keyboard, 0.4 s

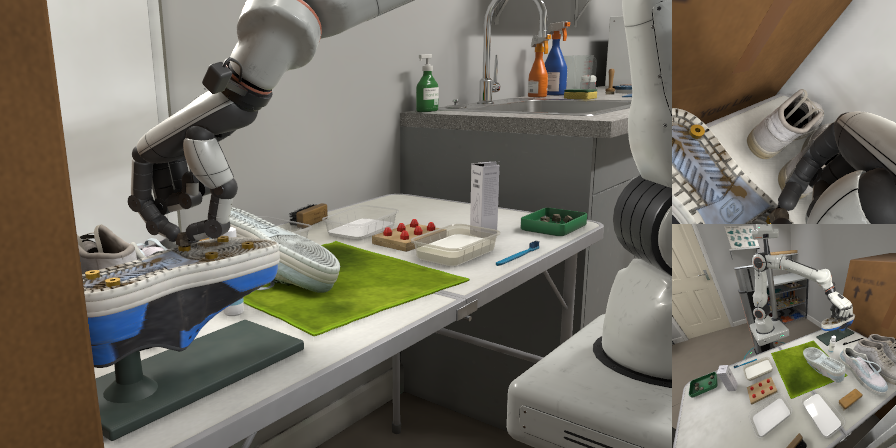R -191 213 778, -2 100 2, -92 -3 39, 1, tips 24 50 155, 26 82 157, 9 62 93, -14 59 83, -31 58 75. Base. Camera 1072, -1 24 97, 100 3 0

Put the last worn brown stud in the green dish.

> a1 q19 x1 index 0 -1 -1 middle 0 1 -2 ring 0 1 -3 little 0 0 -1
